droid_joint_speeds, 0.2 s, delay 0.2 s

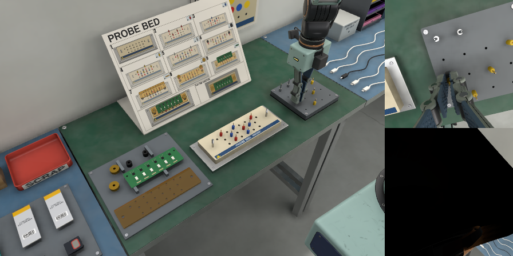R joints 19 48 -9 103 13 30 -39, 471 -212 47, 0 0 -100, 6 -100 0, 6. Torso joints 426. Base. Camera -8 411 690, 61 -32 -72, -51 -86 -5

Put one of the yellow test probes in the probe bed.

[-0.28, -0.39, -0.08, 0.21, -0.06, 0.18, 0.25, 1.00, -0.001, 0.000, 0.000, 0.00]
